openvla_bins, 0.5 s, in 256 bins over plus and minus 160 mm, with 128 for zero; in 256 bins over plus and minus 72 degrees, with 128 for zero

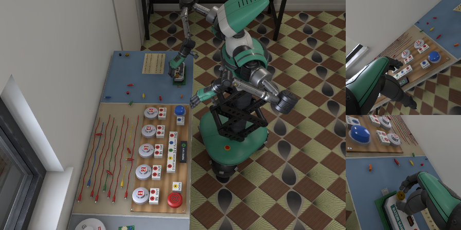R 26 -255 2162, 4 64 77, -83 44 -33, 29, tips 15 25 124, 23 69 125, 6 69 126, -10 41 65, -21 39 59. L 160 -59 1762, 3 64 77, 100 2 -6, 96, tips 15 12 123, 21 -106 124, 4 -106 125, -13 -107 122, -28 -104 102. Base. Camera 1563, -4 -64 -77

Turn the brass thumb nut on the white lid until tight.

128 129 129 126 94 86 83 128 128 128 128 128 128 128 129 128 128 127 129 128 128 128 128 128 128 128 128 128 255 128 128 128 128 128 128 128 128 128 128 128 128 128 128 128 128 128 128
